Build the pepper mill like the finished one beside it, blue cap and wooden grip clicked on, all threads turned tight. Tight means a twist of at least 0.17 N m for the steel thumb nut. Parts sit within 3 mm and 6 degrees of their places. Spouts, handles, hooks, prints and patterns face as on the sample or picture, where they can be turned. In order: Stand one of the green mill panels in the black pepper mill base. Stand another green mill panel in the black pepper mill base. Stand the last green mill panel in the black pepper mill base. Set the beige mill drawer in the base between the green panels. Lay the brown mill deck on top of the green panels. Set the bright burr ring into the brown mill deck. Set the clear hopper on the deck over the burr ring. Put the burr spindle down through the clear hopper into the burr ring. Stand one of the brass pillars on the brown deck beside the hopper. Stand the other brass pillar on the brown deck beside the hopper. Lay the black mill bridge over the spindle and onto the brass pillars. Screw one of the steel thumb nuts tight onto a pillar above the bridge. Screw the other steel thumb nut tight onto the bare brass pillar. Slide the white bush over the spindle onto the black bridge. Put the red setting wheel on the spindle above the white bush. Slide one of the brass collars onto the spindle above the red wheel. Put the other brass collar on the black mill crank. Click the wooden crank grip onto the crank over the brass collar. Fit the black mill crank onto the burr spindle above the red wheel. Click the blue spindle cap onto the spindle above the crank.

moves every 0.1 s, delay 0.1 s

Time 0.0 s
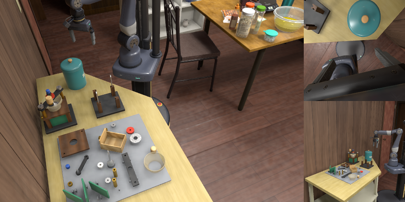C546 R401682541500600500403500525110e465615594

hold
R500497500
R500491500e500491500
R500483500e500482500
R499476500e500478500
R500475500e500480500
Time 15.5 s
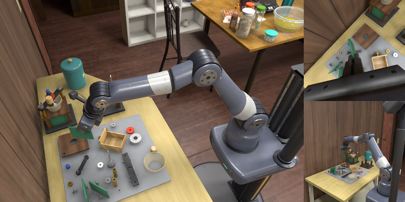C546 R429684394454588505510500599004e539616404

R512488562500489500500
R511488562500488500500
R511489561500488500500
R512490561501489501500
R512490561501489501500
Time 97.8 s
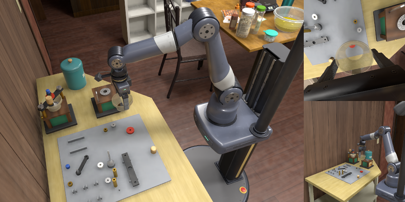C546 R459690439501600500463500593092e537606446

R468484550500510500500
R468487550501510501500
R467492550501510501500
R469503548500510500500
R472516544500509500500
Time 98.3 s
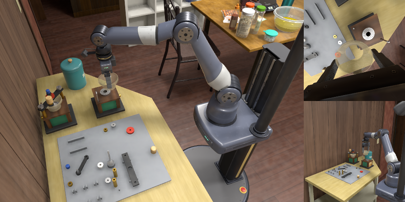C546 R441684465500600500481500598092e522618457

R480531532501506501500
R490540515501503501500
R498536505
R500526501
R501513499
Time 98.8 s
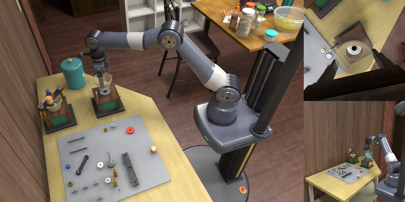C546 R433701477500600500489500599092e514626461

hold
hold
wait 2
R502499500
R502499499
hold
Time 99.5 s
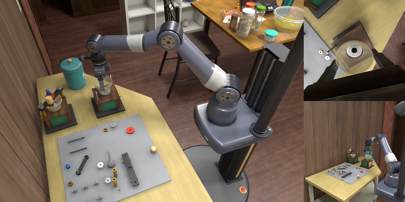C546 R433704477500600500489500599092e514626461

hold
hold
R502507500
R502514500
R501511500500500499500
hold
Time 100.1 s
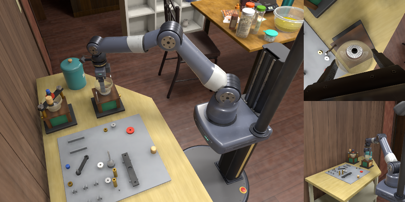C546 R434707477501600500489500599092e513627461

R501499500
hold
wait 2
R501500500
R501501500500500501500
R501503500
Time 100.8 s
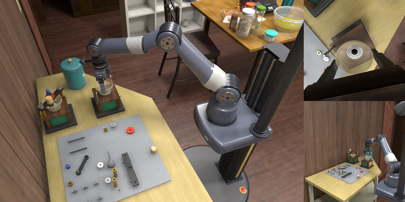C546 R433708477501600500489500599092e513627461

R501503501
R501504500
R501504500
R501504500
R501504500
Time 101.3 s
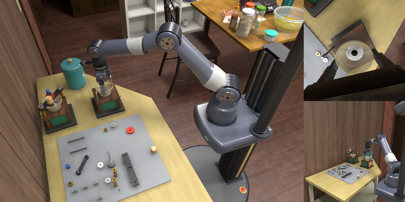C546 R433710477500600500489500599092e513628461

R501503500
hold
hold
R501500500
R501499500500500500511
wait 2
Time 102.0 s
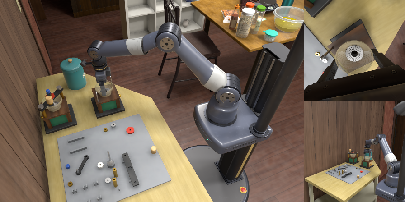C546 R433711477500600500489500599097e512628462

hold
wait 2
R501488500
R502476499500500500460
R503465492500499500460
R504460482500498500460
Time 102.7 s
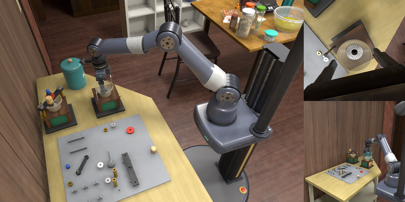C546 R434705476500600500489500599096e515625461

R507471465500496500460
R510486450500494500460
R511498443500493500460
R511504442500493500460
R511508443499493500467
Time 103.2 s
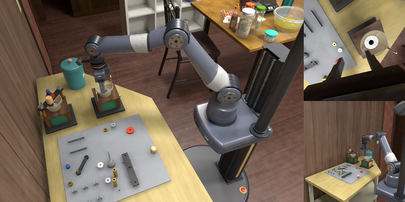C546 R438695453500600501479499598051e520618449

R511508443499493500500
R511507443499493500500
R511507442500493500500
R511507442500493501500
R512507442499493500500
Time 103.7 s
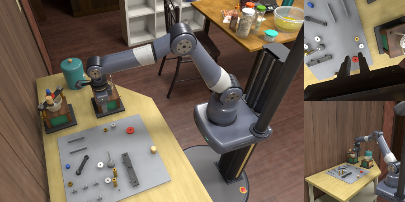C546 R443700422500600501466499594022e523617436

R512507442499493500500
R511508443499494500500
R510509448499494500500
R509509454500494500500
R507510466500496500500
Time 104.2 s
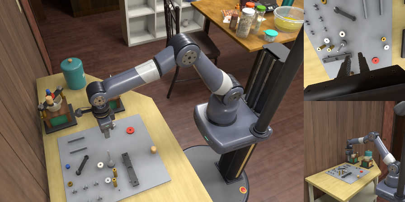C546 R449705392500600500455500589022e523621422

R505510480499498500500
R503506492
hold
R500499501
hold
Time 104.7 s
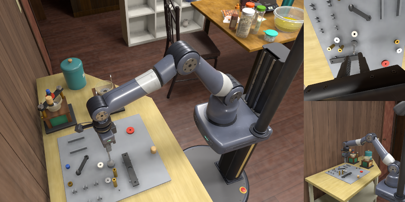C546 R450708384500600500453500588022e522623419

R501500501
R501503501500503501500
R500508500500507501500
R500515500500508500500
R500519500500506500500
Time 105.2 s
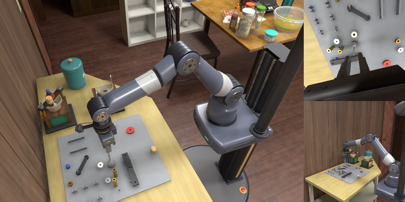C546 R450711383499600500458500591022e521624419

R500517500500504500500
R501512501
hold
R501501501
hold
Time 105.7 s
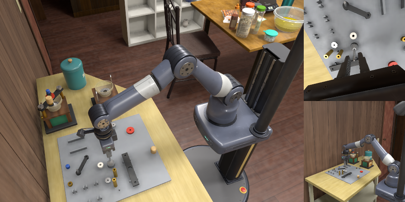C546 R450718383500600500463500593022e520626418

hold
hold
hold
R501499502
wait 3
R501499501500500500477
hold
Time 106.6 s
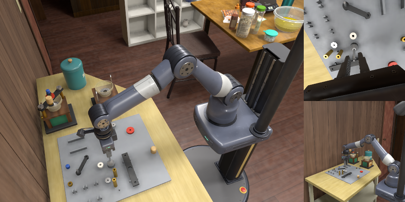C546 R450718383500600500463500593018e520626418

hold
hold
hold
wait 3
R501491501
R501482501
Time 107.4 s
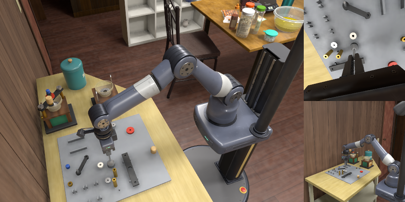C546 R450717383500600500463500593006e520626418

R501474502
R500469504500501500500
R499461512500503500500
R497455522500507500500
R495457535500511500500
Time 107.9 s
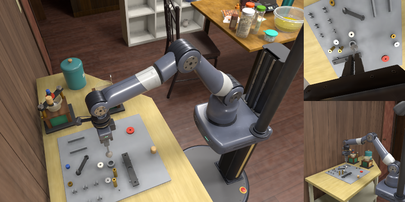C546 R449699388500600500467500595006e524620422

R493464545500514500500
R492474552500516500500
R491481557500518500500
R491488558500519500500
R491491560500519500500
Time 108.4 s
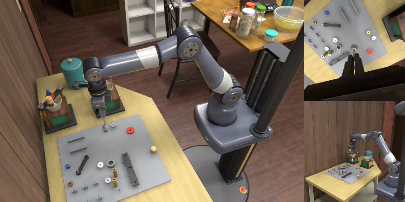C546 R444686416500600500498500600006e525615435

R491492559500519500500
R491491558500519500500
R491492560500519500500
R491492559501519500500
R491493558501518500500
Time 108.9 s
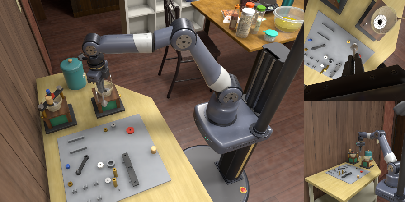C546 R439682447500600500533500594006e523616448

R491493557500518500500
R492495555500518501500
R493497550500516501500
R495500537501512500500
R497503523501508500500
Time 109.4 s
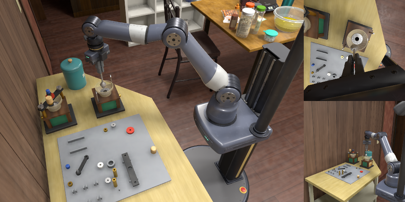C546 R434680475500600500561500579006e517623460

R499503511
hold
hold
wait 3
R502499499
hold
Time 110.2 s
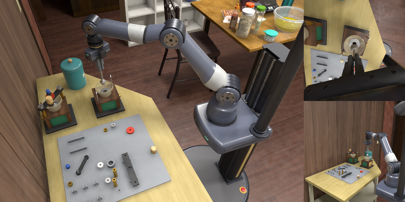C546 R433681477500600500562500578006e516623461

R501499499
hold
hold
R502508500
R502516500
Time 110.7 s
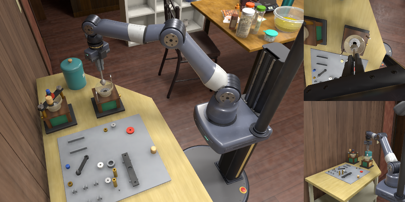C546 R433682477500600500562500578006e516623461

R502518500
R502517500
R502515500
R501513500
R501507500
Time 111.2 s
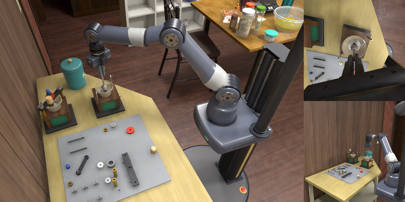C546 R434691477500600500562500578006e516624461

hold
hold
hold
R501500500
R501502501
R501504501501501500500
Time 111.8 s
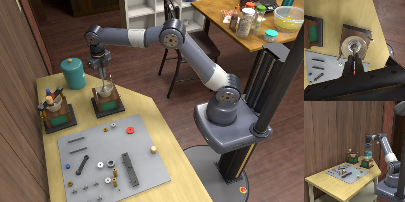C546 R434693477500600500562500578006e516624461

R501504500
R501503499500500500500
R501503500
R501504500
R501504500
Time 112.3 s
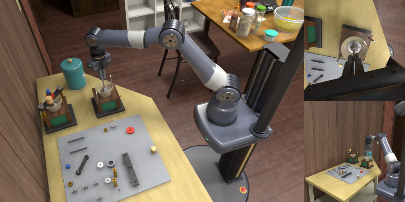C546 R434696477500600501563499578006e516624461

R502503500
R502503500
R501501500
hold
hold
R501500500500500501511
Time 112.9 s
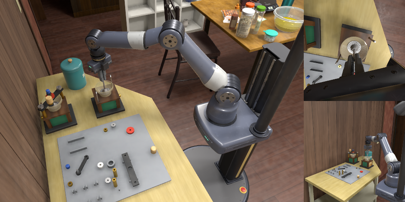C546 R434697477500600501563499578006e515625461

hold
R501499500500500500500
R501499500
hold
hold
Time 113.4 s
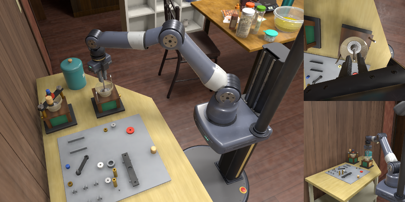C546 R434698477500600501563499578017e515625461

R501488500
R502476498500500500513
R504469486
R507470472500501500500
R510483456
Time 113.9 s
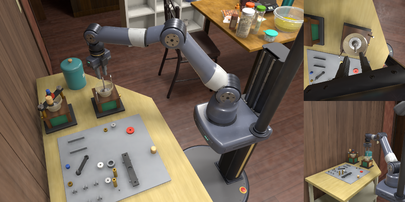C546 R435686471500600501563499578030e518621458

R512500446500501500500
R513512442499502500500
R513517442
R513520443499502500500
R512521444
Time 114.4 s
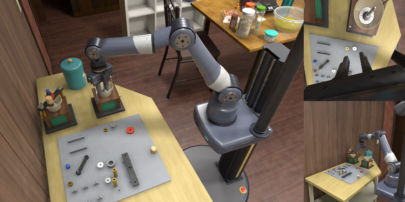C546 R442693437500600501566499575030e524616445

R513522444500501500500
R513521445500501500500
R513521444499502500500
R512521444
R512521445499501500500
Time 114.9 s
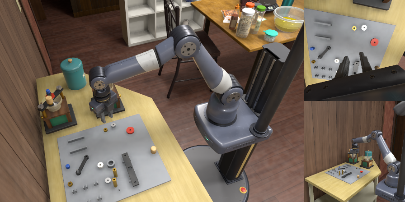C546 R448704410500600501567499574030e524617432

R513521444499502500500
R513522444
R512522445499501501500
R511522449499501501500
R511521455499502500500
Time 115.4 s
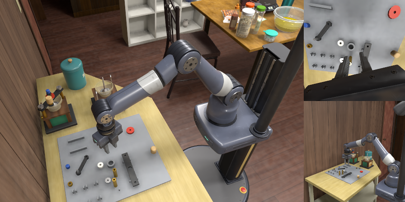C546 R454716380500600500569500572030e522624417

R508518468
R505514480
R503507491
hold
R501499501
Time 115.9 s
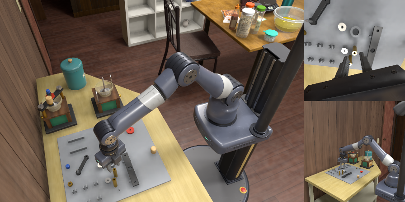C546 R457723369500600500570500571030e521628411

R500499501500500500500
hold
R501501502
R501508502
R500515502
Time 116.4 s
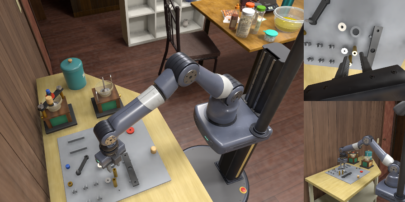C546 R456724370500600500570500571030e521629410

R500518502
R501517502
R501514501
R501509501
R501504501
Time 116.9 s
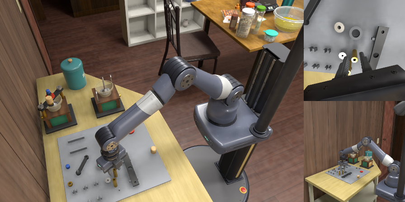C546 R456733370500600500570500571030e518632409

hold
hold
R501499501500500500470
hold
hold
hold
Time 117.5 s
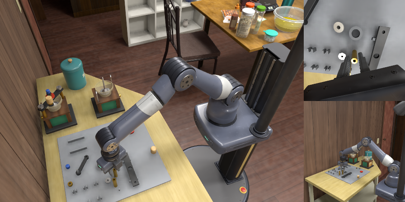C546 R456733370500600500570500571015e518632409

hold
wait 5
R500499502
hold
hold
R501499502
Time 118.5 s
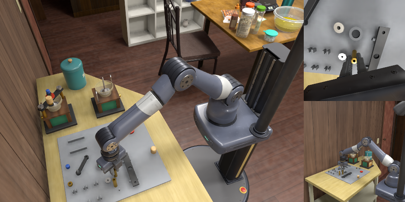C546 R456733370500600500570500571014e518632409

hold
R501498501
R501490501
R501480502
R500472507500501500500
R499468515500503500500
R496468531500507500500
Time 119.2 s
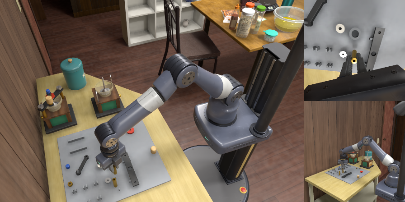C546 R456724372500600500571500570014e521627412

R495471548500510500500
R494476558500512500500
R493480562500513500500
R493482562500514500500
R493482563501514500500
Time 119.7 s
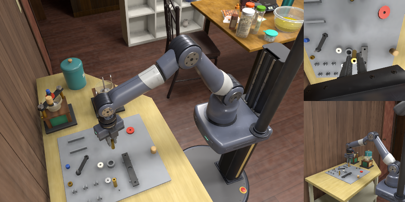C546 R453711399500600500584500555014e525617428

R493481563501513500500
R493482561500513500500
R494482561500514500500
R493482562500514500500
R493482562501513500500
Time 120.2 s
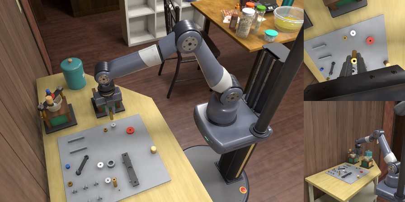C546 R448702432500600500595500531014e527613443

R493482563501513500500
R494482560500513500500
R494482561500513500500
R494482561501513500500
R494483561501513500500
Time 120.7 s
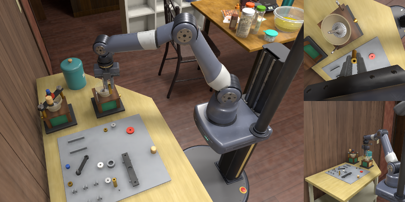C546 R444692465500600500600500507014e525615456

R494484558500513500500
R494487554500512500500
R496495540501509500500
R498501527501506500500
R500502512
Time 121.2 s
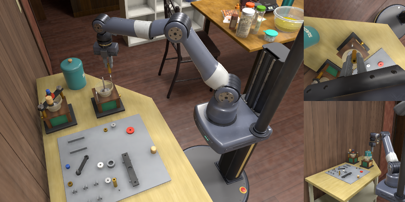C546 R441687492500600500599500486014e521621467

hold
hold
hold
hold
hold
R501499498
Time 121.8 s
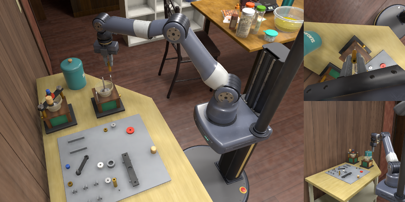C546 R441687494500600500599500485014e520621468

hold
hold
hold
R500505498
R500510497499500500500
R500512497
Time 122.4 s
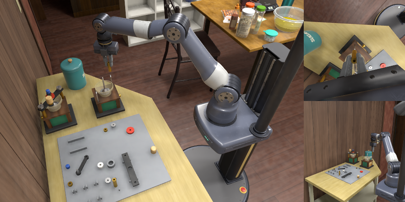C546 R440689493500600500599500485014e520622468

R501510499
R501506499
hold
hold
hold
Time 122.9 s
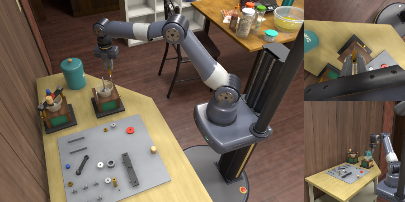C546 R440693493501600500599499485014e520622468

R501500500
R501502500
R501504500500500501500
R501504500
R502503500
R501504500
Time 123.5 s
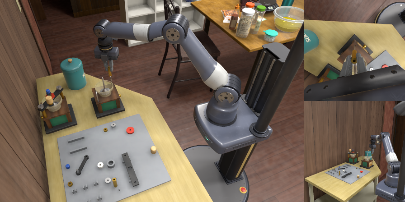C546 R440695493500600500599500485014e520622468

R501504500
R501504500
R501504500
R501504500
R501504500
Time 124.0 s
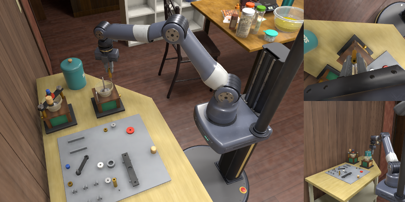C546 R440698493500600499599500485014e519623468

hold
hold
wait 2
R501506500
R501514500
R502519500
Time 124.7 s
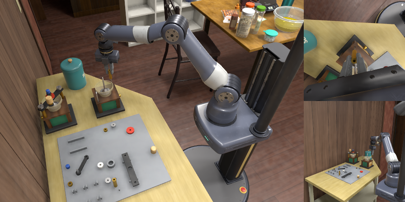C546 R440701493500600500599500485014e519623468

R502519500
R501518500
R501516500
R501512500
R501507500
